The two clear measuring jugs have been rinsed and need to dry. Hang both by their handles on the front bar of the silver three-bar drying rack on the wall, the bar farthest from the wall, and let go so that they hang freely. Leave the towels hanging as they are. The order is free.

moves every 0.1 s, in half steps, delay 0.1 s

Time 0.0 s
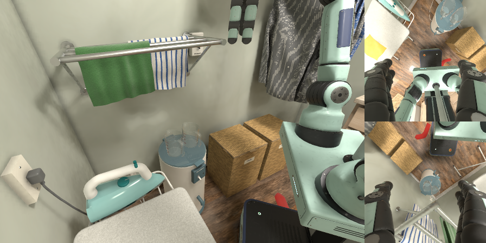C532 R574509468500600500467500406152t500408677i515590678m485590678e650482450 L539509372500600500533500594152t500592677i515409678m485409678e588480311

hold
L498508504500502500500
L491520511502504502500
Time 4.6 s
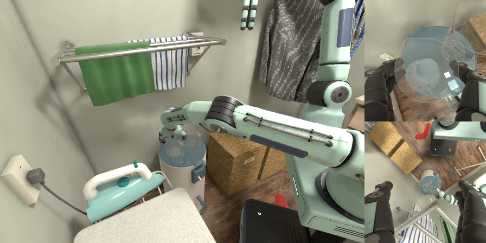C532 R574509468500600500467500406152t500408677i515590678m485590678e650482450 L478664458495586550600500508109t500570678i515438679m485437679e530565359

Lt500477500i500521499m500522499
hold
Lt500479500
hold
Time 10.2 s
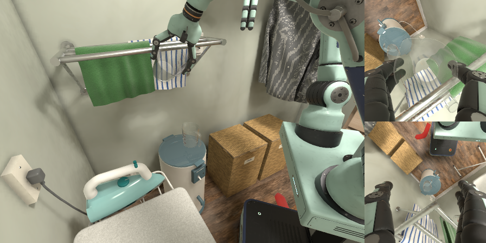C532 R574509468500600500467500406152t500408677i515590678m485590678e650482450 L486538419456583534410457489106t500567677i515439679m485438678e560494317

L486528531
L491520523
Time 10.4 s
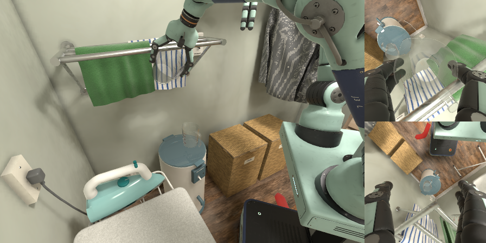C532 R574509468500600500467500406152t500408677i515590678m485590678e650482450 L484541423456583534410457489106t500567677i515439679m485438678e558496321

L494512515
L495508507
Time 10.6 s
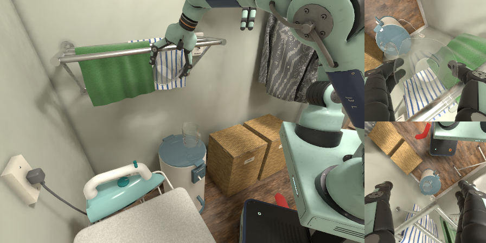C532 R574509468500600500467500406152t500408677i515590678m485590678e650482450 L483543425456583535411457489106t500567677i515439679m485438678e556498323

L498504502
L500502500
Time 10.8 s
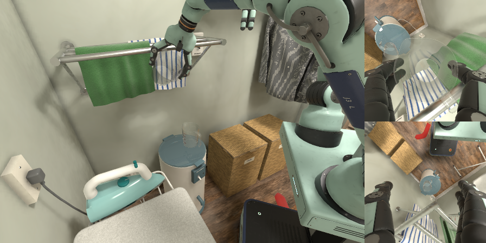C532 R574509468500600500467500406152t500408677i515590678m485590678e650482450 L483544426456583535411457489106t500567677i515439679m485438678e556498324

hold
hold
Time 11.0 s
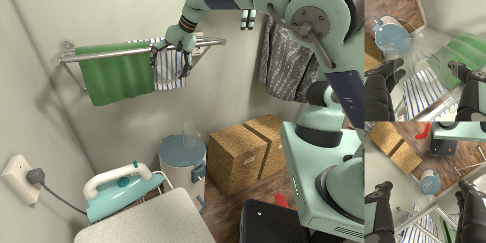C532 R574509468500600500467500406152t500408677i515590678m485590678e650482450 L483544426456582535411456489106t500567677i515439679m485438678e556498324

L500502502t500482501i500517500m500518500
L498504502t500492500i500507500m500508500
L500504500498500500500t500501500i500499500m500499500
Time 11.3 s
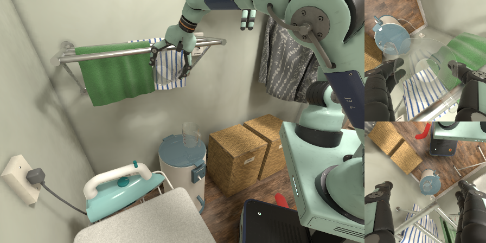C532 R574509468500600500467500406152t500408677i515590678m485590678e650482451 L483544426455582535411456489106t500567677i515439679m485438678e556498324

L500500498
L502498496i500499500m500499500
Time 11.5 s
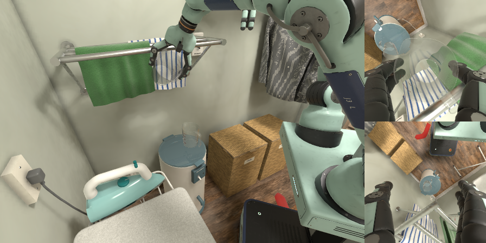C532 R574509468500600500467500406152t500408677i515590678m485590678e650482451 L483545426455582535411456489108t500568676i515438678m485437678e556498324

L503496492t500500501
L505492489t500501500i500498500m500498500
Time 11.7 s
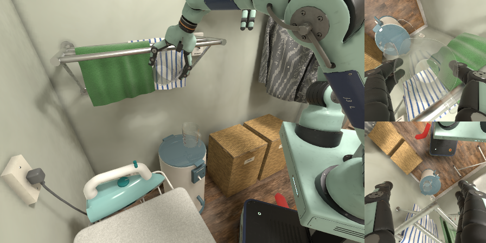C532 R574509468500600500467500406152t500408677i515590678m485590678e650482450 L483544426456583534411456489111t500570677i515437679m485436678e556498324

L508490483t500505500i500493500m500493500
L518482466t500510500i500488500m500489500
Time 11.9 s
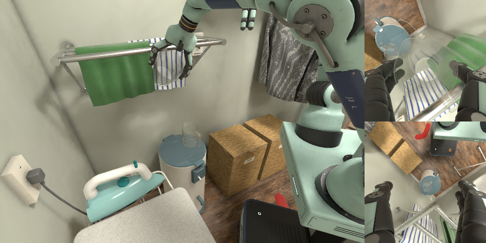C532 R574509468500600500467500406152t500408677i515590678m485590678e650482450 L484544425455583534411456489112t500570677i515436678m485435678e557498323

L531476445t500511500i500488500m500488500
L545480427500498498500t500511500i500489500m500489500
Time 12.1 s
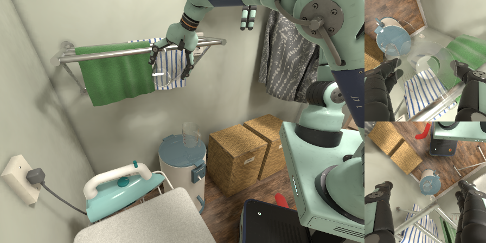C532 R574510468500600500467500406152t500408677i515590678m485590678e650482451 L485542422456583534411456489123t500575677i515430679m485429678e558496320

L556496418501498494500t500507500i500489500m500490500
L561524429503496492500t500509500i500489500m500490500
